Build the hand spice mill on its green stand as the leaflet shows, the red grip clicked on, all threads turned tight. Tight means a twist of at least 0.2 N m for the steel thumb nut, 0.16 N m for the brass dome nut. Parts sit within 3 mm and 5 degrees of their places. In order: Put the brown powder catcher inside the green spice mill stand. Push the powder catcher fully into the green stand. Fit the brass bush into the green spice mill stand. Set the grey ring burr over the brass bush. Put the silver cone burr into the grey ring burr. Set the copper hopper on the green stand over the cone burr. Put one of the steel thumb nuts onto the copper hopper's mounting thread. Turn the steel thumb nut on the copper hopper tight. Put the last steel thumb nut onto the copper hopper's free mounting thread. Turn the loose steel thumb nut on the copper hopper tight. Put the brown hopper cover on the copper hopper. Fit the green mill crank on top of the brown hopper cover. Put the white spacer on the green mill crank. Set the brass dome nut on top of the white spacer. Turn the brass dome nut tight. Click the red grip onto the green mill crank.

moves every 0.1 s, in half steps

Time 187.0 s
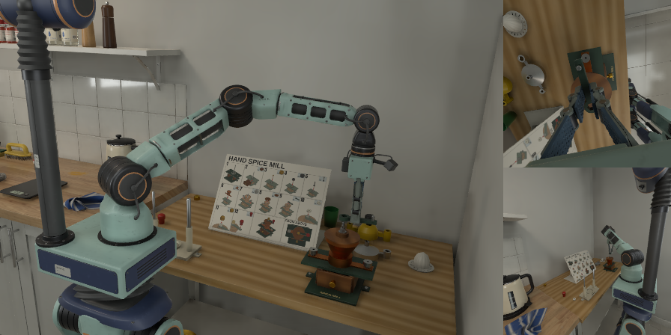C516 R579613529500600501468501405013e492540542

R499500502500494500500
R500500500500498500500
hold
hold
R498512499
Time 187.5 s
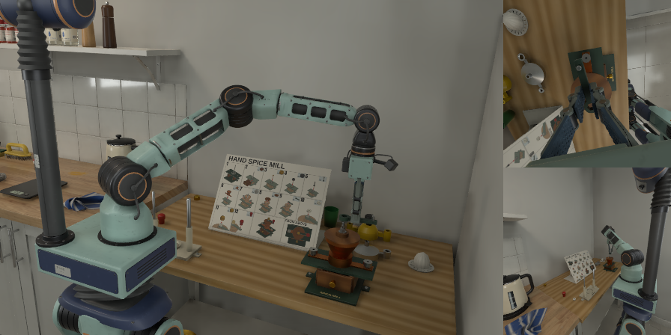C516 R579613529500600501469501405013e492540542

R498522499
R500522500
R499516502
R500516500
R500514500
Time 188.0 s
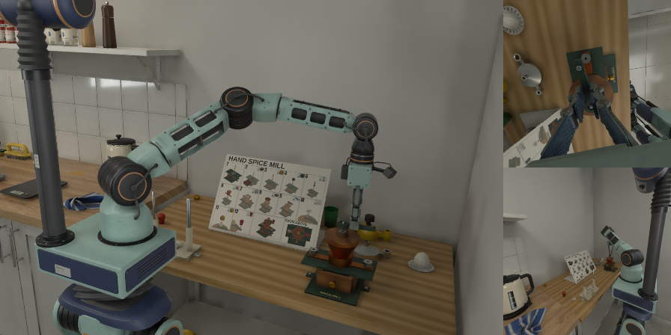C516 R579619529500600501469501405013e492541543

R500514500
R500514500
R500512500e501512509
R500512500e501510509
hold
